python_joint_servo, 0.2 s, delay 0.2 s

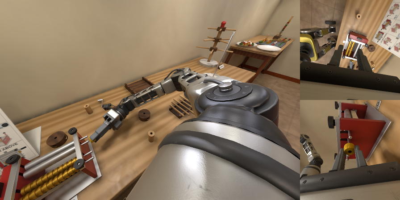R joints 59 55 -94 92 -6 52 132, 391 -87 935, -7 99 -11, 30 -8 -95, 25. L joints 138 47 -98 98 -53 111 136, 359 215 1267, 0 0 -100, 98 -17 0, 37. Torso joints 445. Base. Head -52 42. Camera 91 -66 1324, 45 -59 -67, -79 -61 0
right.servo_j([1.029, 0.954, -1.646, 1.612, -0.102, 0.911, 2.304])
right.gripper.move(0.025)
left.servo_j([2.408, 0.813, -1.712, 1.708, -0.920, 1.944, 2.376])
left.gripper.move(0.037)
torso.move(0.445)
base.move(0.000, 0.000, 0.000)
head.move(-0.915, 0.735)

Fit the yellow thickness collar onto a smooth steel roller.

right.servo_j([1.029, 0.931, -1.645, 1.610, -0.103, 0.891, 2.307])
right.gripper.move(0.015)
head.move(-0.913, 0.735)
